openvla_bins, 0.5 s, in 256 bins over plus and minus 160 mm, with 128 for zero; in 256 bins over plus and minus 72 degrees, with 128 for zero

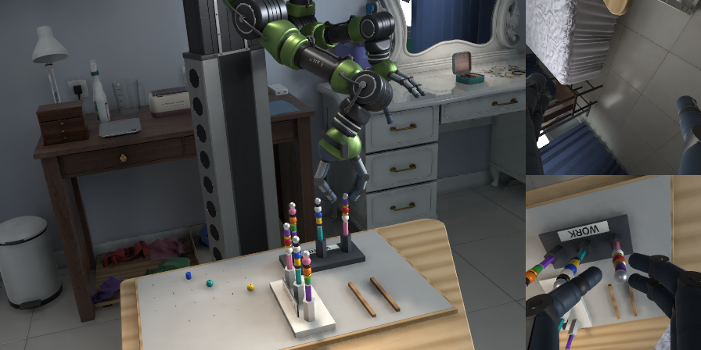R 173 43 1220, 9 93 37, 99 -13 9, 26, tips 0 -20 145, 12 24 146, -12 22 146. L 394 -193 1553, 45 86 -23, -34 40 85, 126, tips 0 75 145, 12 -74 147, -12 -74 147. Base. Camera 670, -9 -93 -37

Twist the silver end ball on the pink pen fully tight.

129 128 128 128 122 126 49 128 127 129 128 126 128 128 128 128 128 128 128 128 128 128 255 128 128 128 128 128 128 128 128 128 128 128 128
